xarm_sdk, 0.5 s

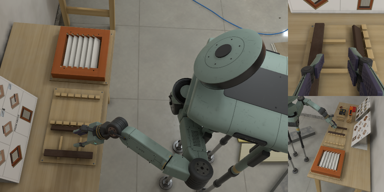R 625 295 82, 69 18 -70, 26 -97 0, 46. Base. Camera 296 674 1451, 8 -44 -89, -95 -30 7
arm.set_servo_cartesian([624.7, 294.9, 81.5, -179.9, -45.3, 14.9])
arm.set_gripper_position(325)
base.move(0.0, 0.0, 0.0)

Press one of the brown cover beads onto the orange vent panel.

arm.set_servo_cartesian([632.7, 288.8, 77.6, -179.6, -38.0, 14.7])
arm.set_gripper_position(304)
base.move(-0.4, 0.1, 0.0)
